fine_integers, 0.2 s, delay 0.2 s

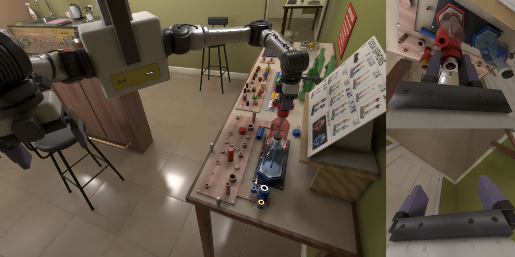R 567 -253 485, 0 0 -100, 0 100 0, 94. L 462 489 248, 0 0 -100, 81 -58 0, 34. Base. Camera 957 -108 751, -71 27 -65, 43 89 -10
56711,-25329,48511,16,31415,11,9400,46220,48937,24793,-27905,-14368,25,3386,0,0,0

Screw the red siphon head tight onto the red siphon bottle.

56710,-25327,48515,14,31415,9,9400,46288,49003,24683,-31362,-1254,1,2907,2,2,-1
